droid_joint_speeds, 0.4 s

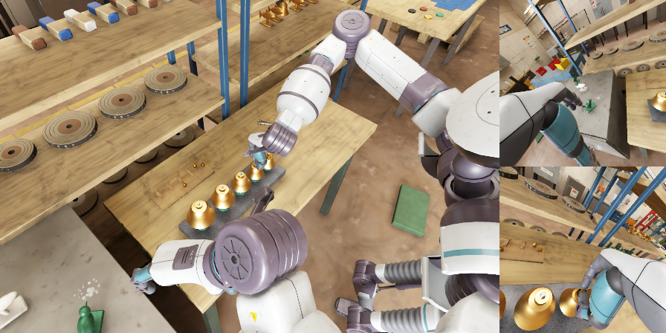R joints 132 39 -116 122 -115 96 -42, 648 -163 130, 1 2 -100, 58 -81 -1, 0, tips 25 42 132, 28 70 136, 9 53 86. L joints 107 75 -44 123 75 -102 54, 593 399 437, 0 -1 -100, -97 -24 0, 119, tips 21 14 152, 30 -130 154, 6 -130 154. Torso joints 438. Base. Camera 445 544 992, 20 -61 -77, -94 -34 3

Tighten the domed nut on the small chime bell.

[-0.16, -0.26, 0.17, -0.61, 1.07, 0.46, 1.54, 1.00, 0.000, 0.000, 0.000, 0.000, 0.000, 0.000, 0.000, 0.000, -0.011, 0.00, 0.00, 0.00, 0.00, 0.00, 0.00, 0.00, 0.00, 0.000, 0.000, 0.000, 0.000, 0.000, 0.000, 0.000, 0.000, 0.000, -0.001, 0.000, 0.000, 0.000]
